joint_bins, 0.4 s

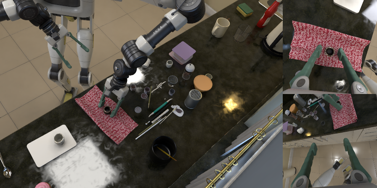R joints 103 1 -89 129 -70 -42 -19, 324 154 119, 21 64 -74, 75 -60 -30, 100. L joints -43 122 42 120 -36 -12 -72, 535 331 34, 34 -24 -91, -57 -82 0, 60. Torso joints 484. Camera 1053 414 1065, -52 6 -85, -8 99 12

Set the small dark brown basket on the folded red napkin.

127 128 128 128 129 128 127 206 163 112 134 146 95 145 139 123 129
